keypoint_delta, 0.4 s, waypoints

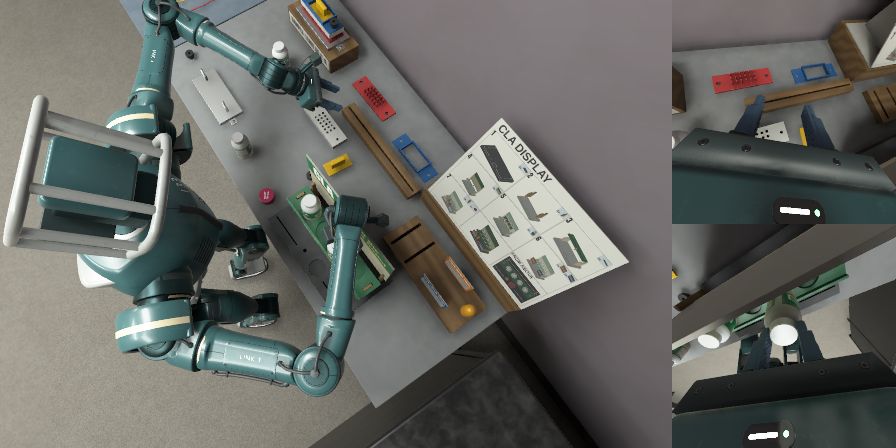R -4 936 224, -13 99 -6, 38 -1 -92, 35. L -8 977 661, 75 65 9, 13 -1 -99, 52. Base. Camera 2005, -1 96 28, 100 1 0

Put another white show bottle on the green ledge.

R466513569513499461493500530 L500500500 B500500500
